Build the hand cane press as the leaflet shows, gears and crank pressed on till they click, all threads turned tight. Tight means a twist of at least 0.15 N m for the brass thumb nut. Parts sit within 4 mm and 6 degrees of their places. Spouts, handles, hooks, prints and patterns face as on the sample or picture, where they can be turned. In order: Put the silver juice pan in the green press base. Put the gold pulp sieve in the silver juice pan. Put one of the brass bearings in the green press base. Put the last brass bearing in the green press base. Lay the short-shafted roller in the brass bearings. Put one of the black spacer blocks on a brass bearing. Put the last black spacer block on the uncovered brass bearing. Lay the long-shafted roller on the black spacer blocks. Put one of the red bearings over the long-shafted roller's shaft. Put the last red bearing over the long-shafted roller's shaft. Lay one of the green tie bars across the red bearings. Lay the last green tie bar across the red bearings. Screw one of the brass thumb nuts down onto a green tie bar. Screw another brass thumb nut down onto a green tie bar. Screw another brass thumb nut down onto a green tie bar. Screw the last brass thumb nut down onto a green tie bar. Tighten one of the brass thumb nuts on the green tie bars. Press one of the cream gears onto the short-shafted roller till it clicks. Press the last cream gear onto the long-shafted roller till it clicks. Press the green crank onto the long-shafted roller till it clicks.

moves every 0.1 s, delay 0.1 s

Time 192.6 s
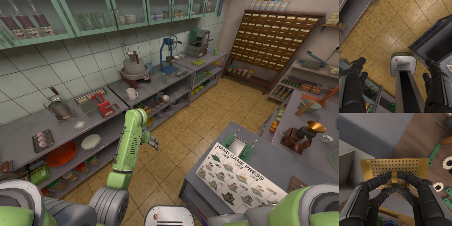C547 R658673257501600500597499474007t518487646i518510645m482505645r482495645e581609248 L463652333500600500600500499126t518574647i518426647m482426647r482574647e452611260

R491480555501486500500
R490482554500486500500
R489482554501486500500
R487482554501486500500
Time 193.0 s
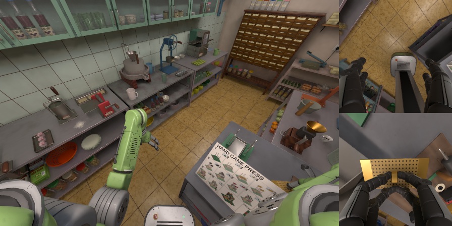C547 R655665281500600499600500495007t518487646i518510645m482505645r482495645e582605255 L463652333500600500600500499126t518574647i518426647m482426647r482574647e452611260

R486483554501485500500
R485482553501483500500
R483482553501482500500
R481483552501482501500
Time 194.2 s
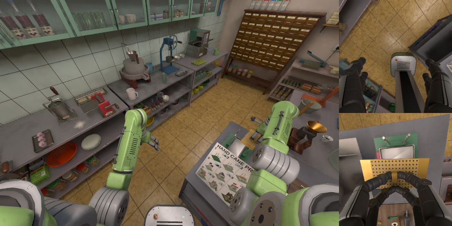C547 R634654347500600499577501564007t518487646i518510645m482505645r482495645e585594287 L463652332500600500600500499126t518574647i518426647m482426647r482574647e452611259

R496502509501496499500
R498500503
R498498500501500500500
R499498499
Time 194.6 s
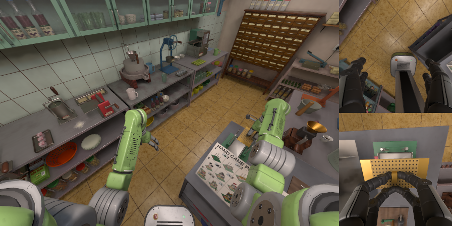C547 R632656353500600500573500569007t518487646i518510645m482505645r482495645e585594291 L463652332500600500600500499126t518574647i518426647m482426647r482574647e452611259

hold
R499499499
hold
hold
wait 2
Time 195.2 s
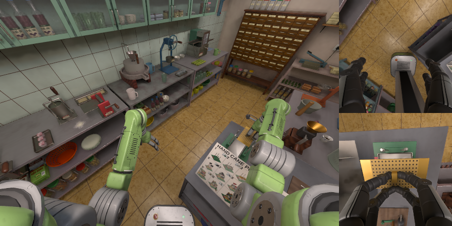C547 R632656353500600500573500569007t518487646i518510645m482505645r482495645e585594291 L463652332500600500600500499126t518574647i518426647m482426647r482574647e452611259

hold
hold
R499498498
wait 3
R499502499
R499506499
R499511500499500500500
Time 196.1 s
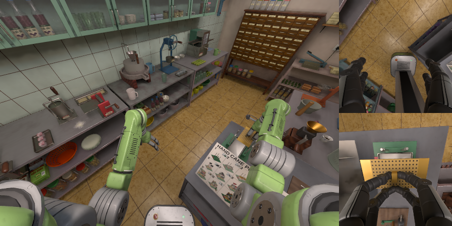C547 R632657353500600500573500568007t518487646i518510645m482505645r482495645e585594291 L463652332500600500600500499126t518574647i518426647m482426647r482574647e452611259

R499515500
R498520499499500499500
R498524499
R499527499
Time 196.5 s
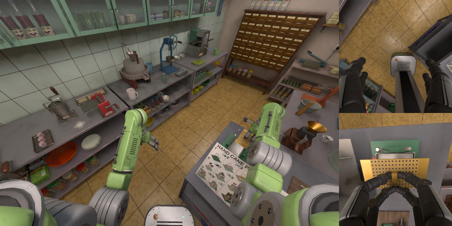C547 R632663353500600499573501568007t518487646i518510645m482505645r482495645e585597292 L463652332500600500600500499126t518574647i518426647m482426647r482574647e452611259

R499527499
R499528499
R499528499
R498528499
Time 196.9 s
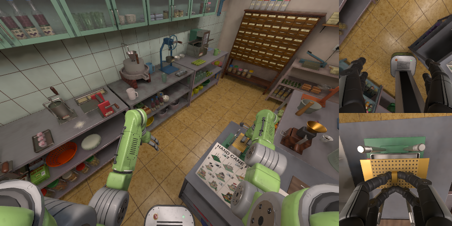C547 R632677353500600498573501569007t518487646i518510645m482505645r482495645e586602292 L463652332500600500600500499126t518574647i518426647m482426647r482574647e452611259

R499528499
R499525499
R499521499
R499516499
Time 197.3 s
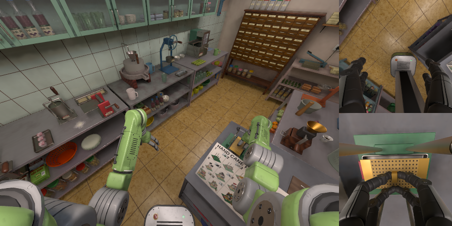C547 R632689353500600498573501568007t518487646i518510645m482505645r482495645e587605294 L463652332500600500600500499126t518574647i518426647m482426647r482574647e452611259

R498512499
R499507499
R499504499
R499502498
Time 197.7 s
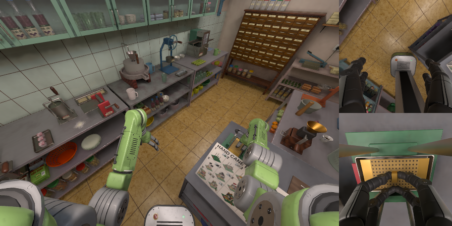C547 R632695353500600499573501568007t518487646i518510645m482505645r482495645e588607295 L463652332500600500600500499126t518574647i518426647m482426647r482574647e452611259

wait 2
Rt500516492i500478489m500478487r500522487
Rt500506498i500492497m500492497r500508497
Rt500499500i500501500m500501500r500499500
Rt500499500m500501500r500499500
Rt500498500i500501500m500501500r500499500
